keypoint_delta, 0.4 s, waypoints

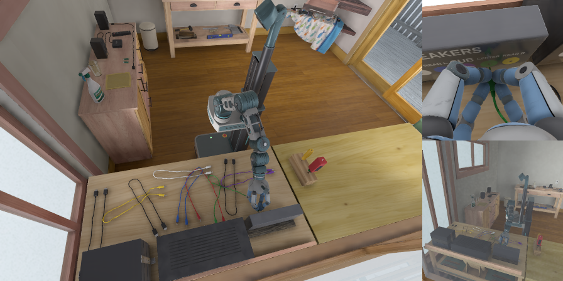R 309 996 285, 6 71 -70, -75 49 44, 13, tips 0 -14 156, 12 0 155, 0 18 157, -19 0 157. Base. Camera 1083, 5 82 57, 100 -7 0

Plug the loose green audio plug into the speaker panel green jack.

R501500497490505505510492494t500500500i500500500m500494497r506500498 B500500500
